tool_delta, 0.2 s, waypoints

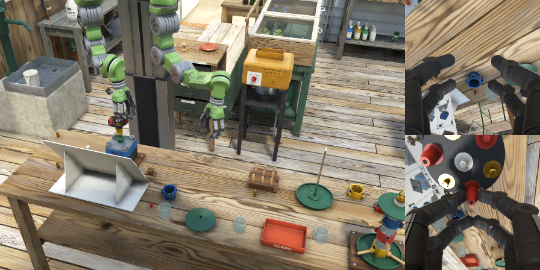R -334 995 1528, 15 98 -14, 52 4 86, 10, tips 18 -13 146, 18 13 146, -18 7 143, -18 -6 143. L 46 1029 1456, -16 98 -13, 61 0 -79, 44, tips 18 30 146, 18 -30 147, -18 -29 146, -18 30 147. Base. Camera 1270, 1 58 81, 100 -1 0

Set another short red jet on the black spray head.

R501500506500500500490t500508496i500488495m500495498r500505498 L500500500500500500501t500500500i500500500m500500500r500500500 B500500500
